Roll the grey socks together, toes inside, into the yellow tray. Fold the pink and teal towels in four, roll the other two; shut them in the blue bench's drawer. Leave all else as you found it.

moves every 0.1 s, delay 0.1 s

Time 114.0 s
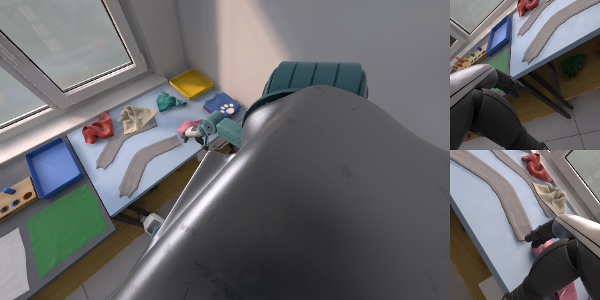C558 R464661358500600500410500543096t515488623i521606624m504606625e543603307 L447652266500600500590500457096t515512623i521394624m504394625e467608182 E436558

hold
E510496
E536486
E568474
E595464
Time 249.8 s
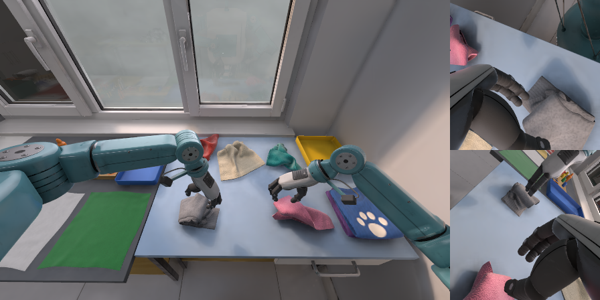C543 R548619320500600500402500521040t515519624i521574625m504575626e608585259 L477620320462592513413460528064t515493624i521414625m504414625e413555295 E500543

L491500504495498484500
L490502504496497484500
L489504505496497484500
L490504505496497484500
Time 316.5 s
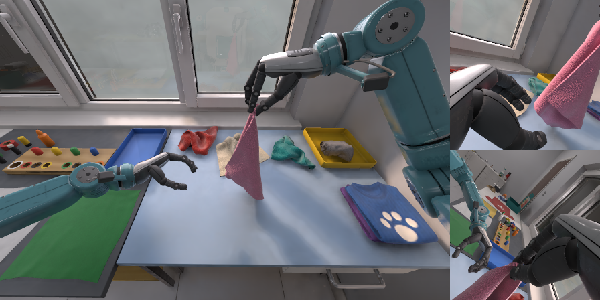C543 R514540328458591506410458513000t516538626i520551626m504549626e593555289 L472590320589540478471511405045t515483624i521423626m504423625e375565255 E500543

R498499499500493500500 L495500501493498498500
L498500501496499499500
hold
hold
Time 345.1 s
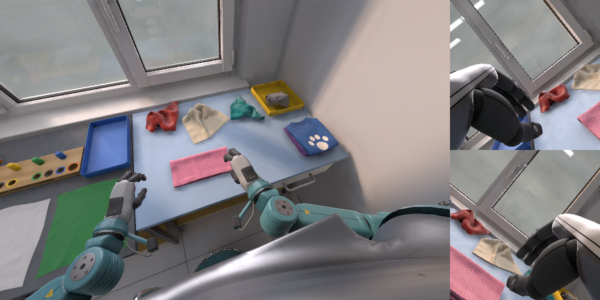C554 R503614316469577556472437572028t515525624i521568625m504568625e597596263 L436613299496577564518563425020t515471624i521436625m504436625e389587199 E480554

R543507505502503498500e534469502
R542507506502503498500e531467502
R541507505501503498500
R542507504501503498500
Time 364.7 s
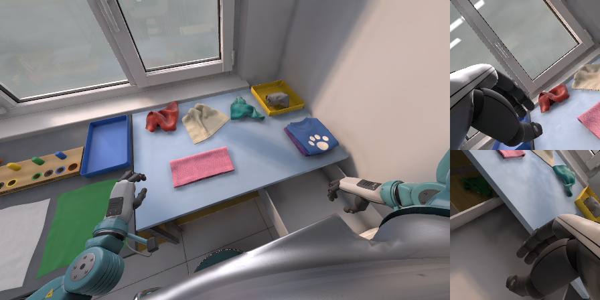C554 R588624289507599488450514586030t515525624i521569626m504570625e601509305 L436612299496577564518563425020t515471624i521436625m504436625e389587199 E480554

hold
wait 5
R501501500e508497492
Re517493481
R500500501e521491475
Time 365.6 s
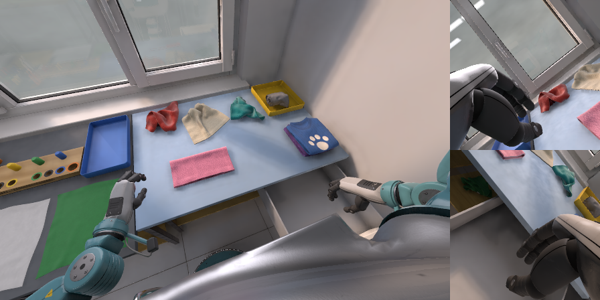C554 R588624289507599488450514586030t515525624i521569626m504570625e603508303 L436612298496577564518563425020t515471624i521436625m504436625e389587198 E480554

Re520492474
Re519494473
Re518496474
Re516497475
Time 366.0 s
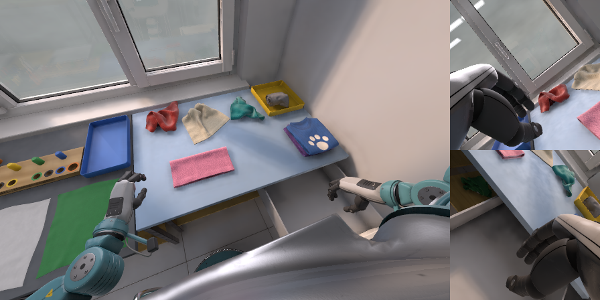C554 R588624290507599488450514586030t515525624i521569625m504570625e611505293 L436612298496577564518563425020t515471624i521436625m504436625e389587199 E480554

Re515499475
Re513500476
Re512500477
Re511501478
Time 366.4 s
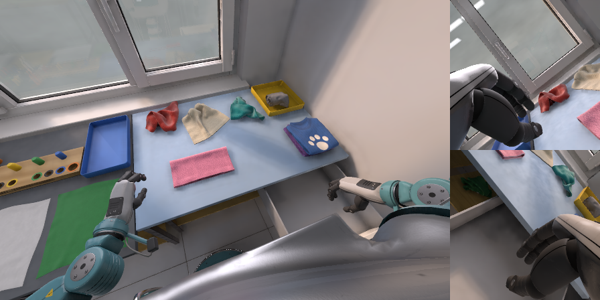C554 R588624290507599488450514586030t515525624i521569625m504570625e617505282 L436613299496577564518563425020t515471624i521436625m504436625e389587199 E480554

Re510502478
Re509503479
Re508503480
Re508503480
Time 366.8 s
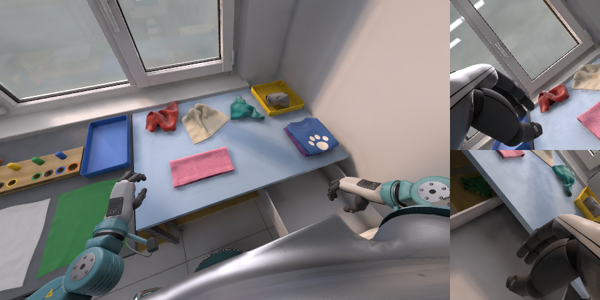C554 R588624290507599488450514586030t515525624i521569625m504570625e622505273 L436612299496577564518563425020t515471624i521436625m504436625e389587199 E480554

Re507504481
Re506504482
Re505504483
Re505505483
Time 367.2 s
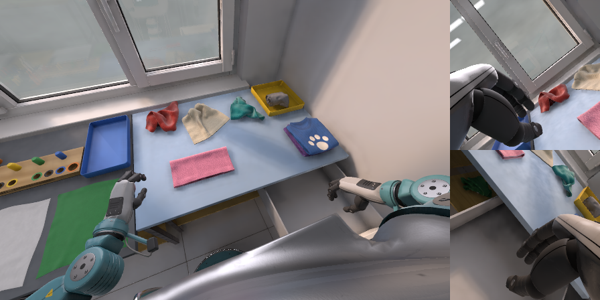C554 R588624290507599488450514586030t515525624i521569625m504570625e625507265 L436613299496577564518563425020t515471624i521436625m504436625e389587199 E480554

Re504506485
Re504505485
Re503505486
Re503505486
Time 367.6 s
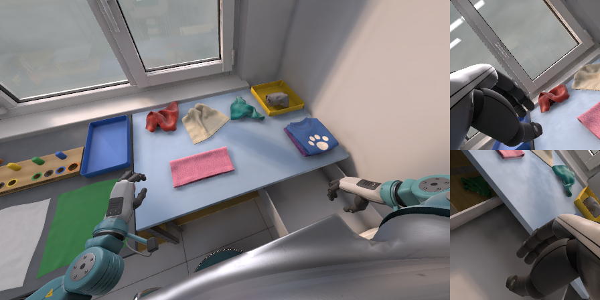C554 R588624290507599488450514586030t515525624i521569625m504570625e627509258 L436613299496577564518563425020t515471624i521436625m504436625e389587199 E480554

Re503505487
Re502505488
Re502505488
Rt500498500i500501500m500501500e502505488
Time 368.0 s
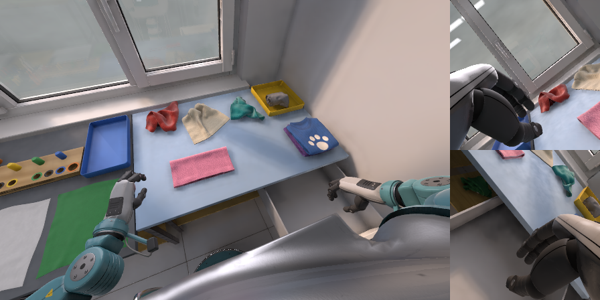C554 R588624290507599488450514586030t515525624i521569625m504570625e628512253 L436612299496577564518563425020t515471624i521436625m504436625e389587199 E480554

R494499504501498501500t500493500i500507500m500506500
R487497510501495501500t500488500i500512500m500512500
R477495519501491502500t500488500i500512500m500512500
R468494526502487502500
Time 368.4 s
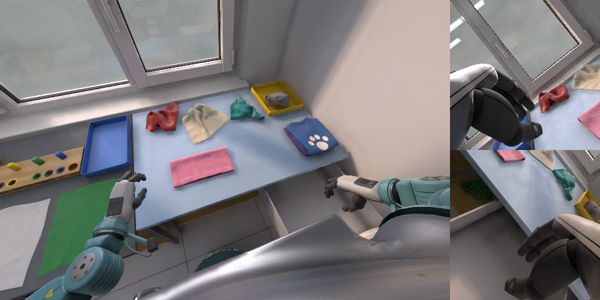C554 R585623292507599489447513584042t515519624i521576626m504576625e628513252 L436612299496577564518563425020t515471624i521436625m504436625e389587199 E480554

R463493529503485503500
R462493530503485503500
R463492531503486503500
R463492531503486503500
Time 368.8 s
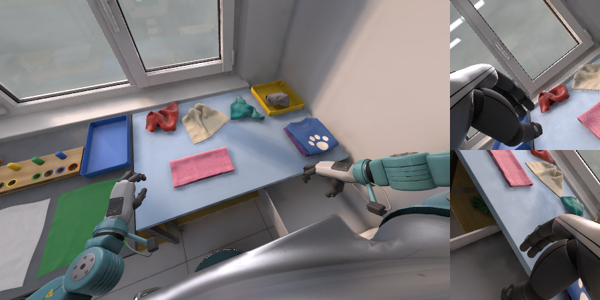C554 R571621303505600494431508572057t515511624i521583626m504583625e627516267 L436612299496577564518563425020t515471624i521436625m504436625e389587199 E480554

R463492530504485503500
R464493529504486503500e494521524
R463495527503486503500e498534517
R460498524502486502500
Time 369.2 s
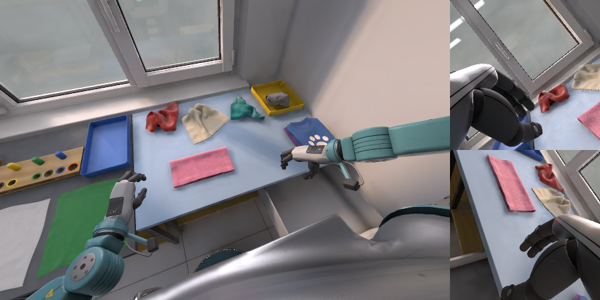C554 R555618316502600498417503556057t515511624i521583626m504583625e624522280 L436612299496577564518563425020t515471624i521436625m504436625e389587199 E480554

R458501519501485501500e498589497
R456503514501485501500e484596499
R451503512501484501500
R451505511500484500500
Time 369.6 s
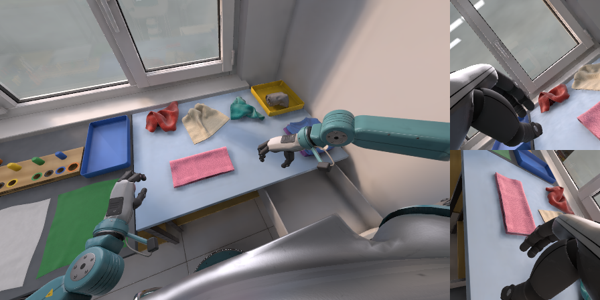C554 R538618324500600500407500538058t515511624i521583626m504583625e621554282 L436612299496577564518563425020t515471624i521436625m504436625e389587199 E480554

R451505511500484500500
R452505511501484500500
R452505511501484500500
R452506512500485501500
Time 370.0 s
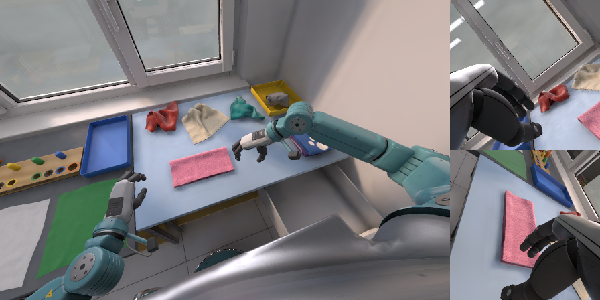C554 R517620328500600500401500515058t515511624i521583626m504583625e603576292 L436612298496577564518563425020t515471624i521436625m504436625e389587199 E480554

R452506512500485501500
R453506511501485500500
R454508510501485500500
R455514508500487500500
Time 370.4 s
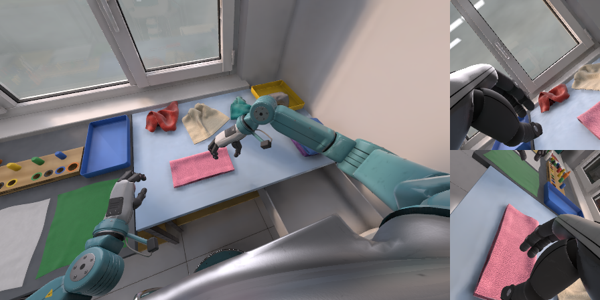C554 R497623333500600500400500492058t515511624i521583626m504583625e581583302 L436612298496577564518563425020t515471624i521436625m504436625e389587199 E480554

R457520506500488500500
R460526503501490500500
R468528502501492501500
R480526501501495501500
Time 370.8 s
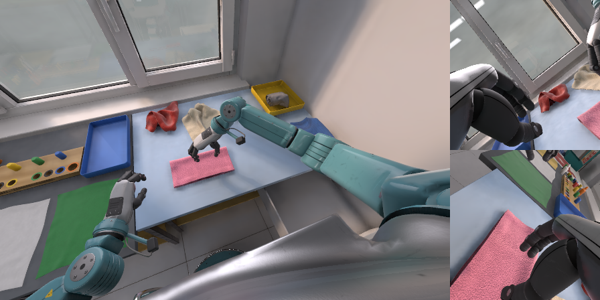C554 R479631336500600499403500474058t515511624i521583626m504583625e560584307 L436612298496577564518563425020t515471624i521436625m504436625e389587199 E480554

R491520501
R497510500
R500503500
hold
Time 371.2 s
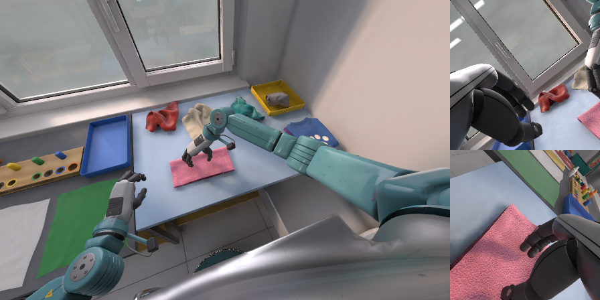C554 R473639336500600500405500469058t515511624i521583626m504583625e553585306 L436612298496577564518563425020t515471624i521436625m504436625e389587199 E480554

R501500500
hold
R500502500
R500504500
R500505500
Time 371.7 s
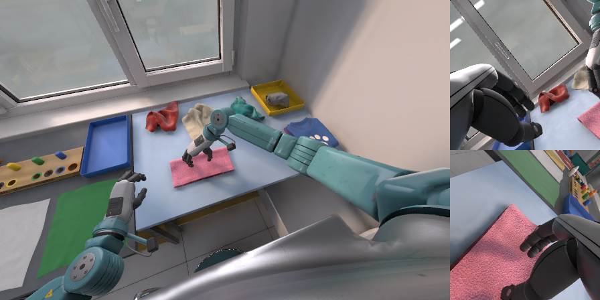C554 R473639336500600500405500470058t515511624i521583626m504583625e553585306 L436612298496577564518563425020t515471624i521436625m504436625e389587199 E480554

R500506500
R500506500
R500505500
R500504500
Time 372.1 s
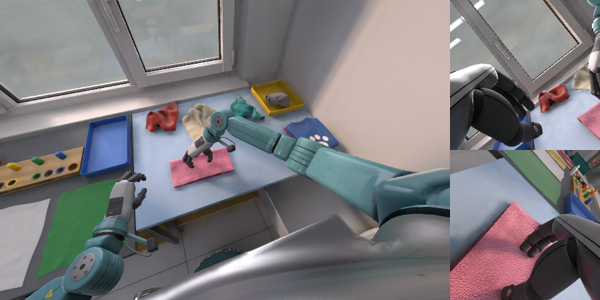C554 R473642336500600500405500470057t515511624i521583626m504583625e552586305 L436612298496577564518563425020t515471624i521436625m504436625e389587199 E480554

hold
hold
Rt500506500i500495500m500495501
hold
Ri500495500m500495500
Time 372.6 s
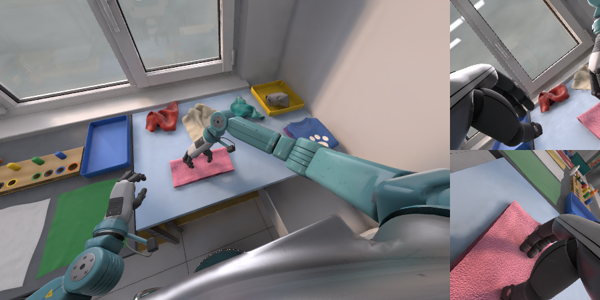C554 R473642336499600500405499470054t515512624i521581626m504581625e552586305 L436612299496577564518563425020t515471624i521436625m504436625e389587199 E480554

Rt500505500i500495500m500495500
Ri500495500m500495500
Rt500504500i500495500m500495500
Rt500504500i500494500m500495500
